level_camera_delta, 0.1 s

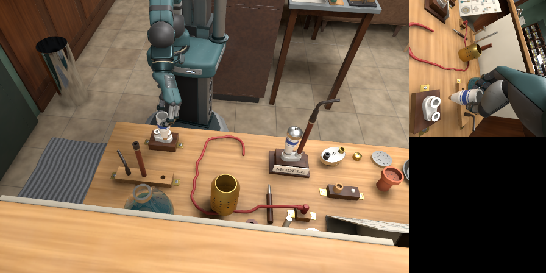R -122 662 622, -35 91 -21, 50 -1 -86, 29, tips 16 24 124, 25 68 125, 5 67 125. Base. Camera 832, 0 77 64, 100 -1 0

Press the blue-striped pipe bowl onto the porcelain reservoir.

R500497527502501499485t504538485i497478493m500483493 B500500500
